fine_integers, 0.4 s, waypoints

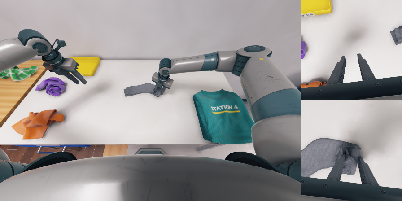R 595 -66 818, 14 5 -99, -47 -88 -11, 40. L 549 428 972, 17 0 -99, 0 -100 0, 36. Base. Head 0 57. Camera 125 2 1428, 54 0 -84, 0 -100 0
59526,-6568,81837,-29634,7478,-1880,3965,54943,42845,97240,-31259,76,-2638,3582,0,0,0,5,9997

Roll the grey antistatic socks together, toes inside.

59786,-6219,81542,-29606,7466,-1938,2679,54957,42843,97228,-31254,78,-2636,3582,0,3,4,-7,9990
